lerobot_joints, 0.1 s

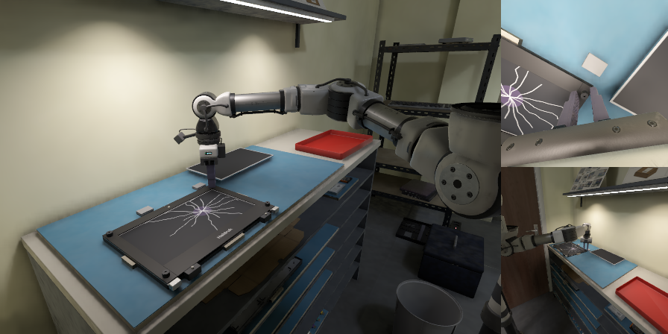R joints 45 102 -96 78 -77 87 -5, 838 -60 42, 0 0 -100, 61 -79 0, 21. Torso joints 580. Base. Camera 337 512 376, 50 -79 -36, -85 -53 -2
{"j1.pos": 44.7, "j2.pos": 102.4, "j3.pos": -95.6, "j4.pos": 77.9, "j5.pos": -76.8, "j6.pos": 87.3, "j7.pos": -5.4, "grip.pos": 19, "t1.pos": 580.5, "forward.pos": 0.0, "left.pos": 0.0, "turn_left.pos": 0.0}

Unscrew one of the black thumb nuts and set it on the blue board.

{"j1.pos": 44.6, "j2.pos": 103.3, "j3.pos": -96.8, "j4.pos": 77.8, "j5.pos": -75.5, "j6.pos": 86.4, "j7.pos": 26.3, "grip.pos": 19, "t1.pos": 580.6, "forward.pos": 0.1, "left.pos": 0.0, "turn_left.pos": 0.0}
